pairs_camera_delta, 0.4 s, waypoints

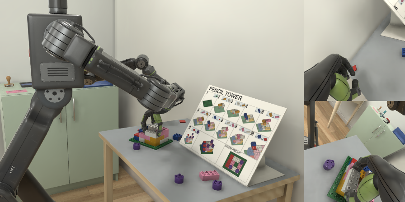R 2 136 1375, -2 96 27, -77 -18 61, 57, tips 15 12 124, 24 84 125, 6 84 125, -10 42 56, -22 42 51. L 53 -6 1604, -2 97 26, -99 2 -14, 2, tips 18 -35 107, 18 -60 108, 6 -43 74, -10 -40 66, -22 -39 60. Base. Camera 549, 3 -97 -26

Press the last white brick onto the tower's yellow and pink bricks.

R: position x=+0 y=+10 z=+0 rotation rx=-1.0 ry=+0.0 rz=-0.2 grip=-15 thumb thumb_x=+1 thumb_y=+19 thumb_z=-2 index index_x=-1 index_y=-9 index_z=+0 middle middle_x=+0 middle_y=-9 middle_z=-1 ring ring_x=+0 ring_y=+0 ring_z=+0 little little_x=+0 little_y=+0 little_z=+0 | L: position x=+1 y=+0 z=+0 rotation rx=+0.0 ry=+0.0 rz=+0.1 grip=-1 thumb thumb_x=+0 thumb_y=+0 thumb_z=+0 index index_x=+0 index_y=+0 index_z=+0 middle middle_x=+0 middle_y=+0 middle_z=+0 ring ring_x=+0 ring_y=+0 ring_z=+0 little little_x=+0 little_y=+0 little_z=+0 | base forward=+0 left=+0 turn_left=+0.0
